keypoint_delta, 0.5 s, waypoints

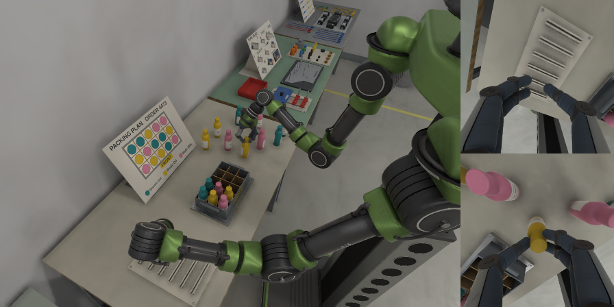R 118 896 979, 0 100 0, 92 0 40, 16, tips 0 -17 145, 12 16 147, -12 16 146. L -165 847 380, 0 100 0, 12 0 99, 19, tips 0 19 145, 12 -17 147, -12 -18 147. Base. Camera 1018, 3 71 70, 100 -4 0

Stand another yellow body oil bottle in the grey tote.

R465417445516499506487499494t500514495i500487495m500490497 L500500500500500495501500504t500500500i500500500m500501500 B500500500
